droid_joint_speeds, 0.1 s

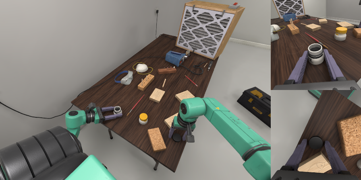R joints 71 -4 -90 44 -104 78 -159, 463 79 15, 0 0 -100, -48 88 0, 54. L joints -22 17 40 73 -72 66 -107, 387 405 17, 87 -39 -31, -41 -91 0, 45. Torso joints 634. Camera 116 54 606, 55 46 -70, 64 -77 0

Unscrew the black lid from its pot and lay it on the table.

[0.00, 0.00, 0.00, -0.01, 0.00, 0.00, 0.00, 0.32, 0.00, 0.00, 0.00, 0.00, 0.00, 0.00, 0.00, 0.18, 0.000]
